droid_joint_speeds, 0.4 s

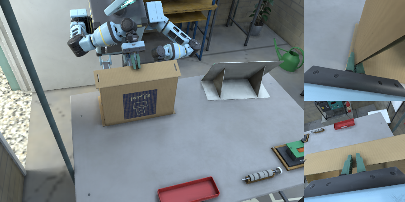R joints 132 8 -67 82 -129 98 63, 645 -2 336, 72 1 -70, 1 -100 -1, 13. L joints 80 49 -59 136 -158 91 69, 512 201 59, 72 0 -69, 0 -100 0, 3. Torso joints 312. Base. Camera 1626 -222 1108, -67 21 -71, 27 96 3

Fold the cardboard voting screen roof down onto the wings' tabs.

[-0.09, 0.04, -0.04, 0.12, -0.03, 0.00, 0.08, 0.89, 0.00, 0.00, 0.00, 0.00, 0.00, 0.00, 0.00, 1.00, 0.000, 0.000, 0.000, 0.000]
